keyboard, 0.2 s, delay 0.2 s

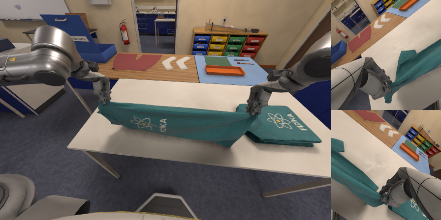R 343 319 300, -3 97 -26, 10 26 96, 0, tips 17 43 134, 26 54 136, 4 54 135, -11 51 132. L -261 319 363, -3 97 -26, -10 -26 -96, 0, tips 17 -40 134, 26 -54 136, 7 -55 137, -11 -52 132. Base. Head 6 46. Camera 1380, 0 72 69, 100 0 0

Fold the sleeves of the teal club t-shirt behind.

R> d1 f7 w7 L> d1 f7 w8
